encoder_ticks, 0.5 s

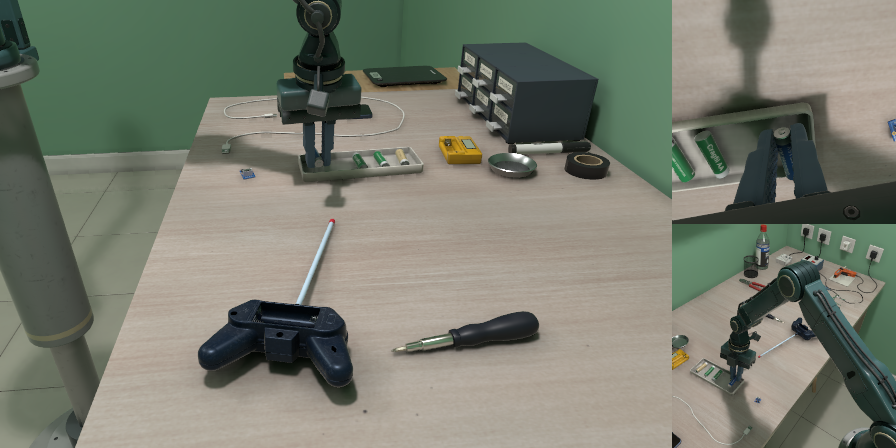R joints 14 55 91 -11 36 74, 497 -76 784, -2 17 -99, -99 -15 0, 13. Camera 457 -807 1096, 8 86 -51, 100 -9 -1
2208,2679,3087,1918,2462,2888,13

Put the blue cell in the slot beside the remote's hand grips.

2277,2589,3086,2053,2540,2442,8
